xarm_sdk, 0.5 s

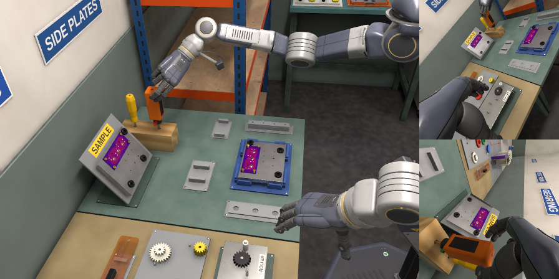R 733 -425 220, 66 -27 -70, 37 93 0, 55, tips 15 13 124, 24 82 125, 6 83 125, -9 41 66, -21 39 59. L 481 220 252, 0 0 -100, -62 78 0, 96, tips 15 12 123, 21 -106 124, 4 -106 125, -13 -107 122, -28 -104 102. Base. Camera 722 635 864, -10 -77 -63, -98 17 -6
right.set_servo_cartesian([733.3, -424.6, 220.0, -179.6, 45.9, 158.3])
right.set_gripper_position(483)
right.move_thumb(15.5, 12.6, 124.1)
right.move_index(23.5, 81.5, 125.1)
right.move_middle(6.3, 82.9, 125.4)
right.move_ring(-9.5, 40.6, 65.6)
right.move_little(-21.0, 39.1, 59.3)
left.set_servo_cartesian([480.6, 219.9, 252.4, -179.9, 0.0, -141.5])
left.set_gripper_position(850)
left.move_thumb(15.0, 12.0, 123.1)
left.move_index(21.1, -105.7, 124.2)
left.move_middle(4.0, -106.2, 125.3)
left.move_ring(-12.5, -106.9, 121.5)
left.move_little(-28.1, -104.4, 102.2)
base.move(0.0, 0.0, 0.0)

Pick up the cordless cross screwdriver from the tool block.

right.set_servo_cartesian([748.4, -429.9, 203.5, -179.5, 46.0, 158.3])
right.set_gripper_position(470)
right.move_thumb(15.5, 12.3, 124.1)
right.move_index(23.5, 80.2, 125.7)
right.move_middle(6.3, 80.8, 125.4)
right.move_ring(-10.5, 40.6, 65.7)
right.move_little(-20.8, 39.2, 59.4)
left.set_servo_cartesian([480.5, 220.0, 252.4, -179.9, -0.1, -141.5])
base.move(0.1, 0.1, 0.0)
